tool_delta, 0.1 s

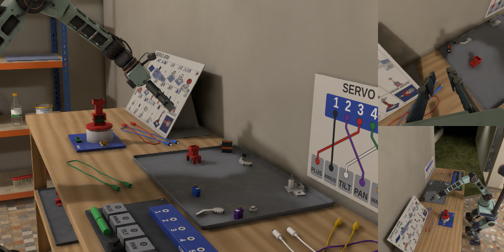R -70 371 1727, 69 72 5, 9 -1 -100, 36. Base. Camera 540, 0 25 97, 100 -1 0

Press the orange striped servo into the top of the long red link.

R531517550494504507501 B500500500
